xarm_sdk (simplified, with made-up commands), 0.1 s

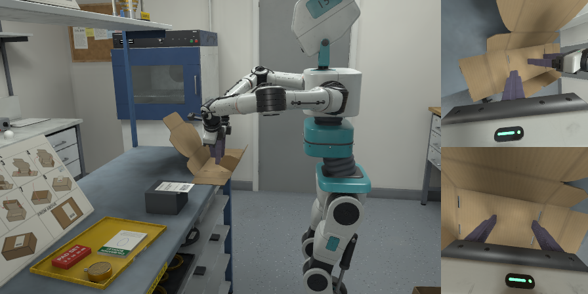R 519 -53 896, 7 0 -100, 2 -100 0, 100. L 506 139 974, 11 -55 -83, -5 -83 55, 0. Base. Camera 190 1562 1400, 19 -95 -26, -98 -19 -3
right.set_servo_cartesian([518.6, -53.2, 895.6, -180.0, -4.3, 1.2])
right.set_gripper_position(663)
left.set_servo_cartesian([506.1, 139.3, 973.9, 146.2, -6.8, 1.0])
left.set_gripper_position(0)
base.move(0.0, 0.0, 0.0)

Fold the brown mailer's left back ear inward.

right.set_servo_cartesian([516.4, -54.7, 886.6, -180.0, -3.9, 1.9])
right.set_gripper_position(664)
left.set_servo_cartesian([543.3, 177.2, 946.2, 139.2, -13.2, 4.2])
